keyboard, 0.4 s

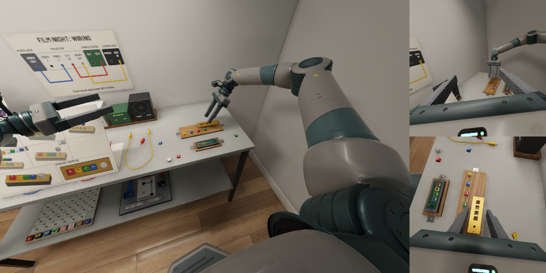R 21 489 671, -48 86 -14, -28 0 96, 52. L -366 249 433, 68 7 73, 73 -3 -68, 128. Camera 548, 0 69 72, 100 0 0

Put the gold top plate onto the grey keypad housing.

R> a1 f13
